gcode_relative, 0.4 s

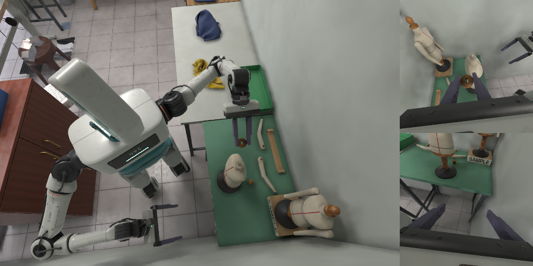R 428 -36 910, 30 64 -71, 91 -42 0, 128. L 353 373 1179, 62 -32 -72, -46 -89 -1, 38. Base. Camera 498 75 1950, -33 21 -92, 58 81 -2

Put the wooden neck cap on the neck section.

T2 G91 G1 X19.8 Y-39.3 Z15.1 A-0.1 B-0.1 C0.3 S28.1
